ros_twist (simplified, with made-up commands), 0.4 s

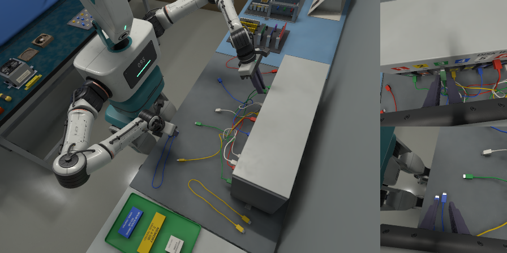R 288 -108 59, -1 34 -94, 100 3 0, 30. L 603 190 184, 44 0 -90, 2 -100 0, 16. Base. Camera 712 -481 968, -33 41 -85, 88 46 -13

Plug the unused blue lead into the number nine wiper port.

right_twist: {linear: {x: 0.001, y: 0.047, z: -0.029}, angular: {x: 0.00, y: 0.00, z: 0.02}}
right_gripper: {position: 0.030}
left_twist: {linear: {x: 0.016, y: -0.002, z: 0.000}, angular: {x: -0.01, y: 0.06, z: -0.04}}
left_gripper: {position: 0.000}
cmd_vel: {linear: {x: 0.000, y: 0.000}, angular: {z: 0.000}}
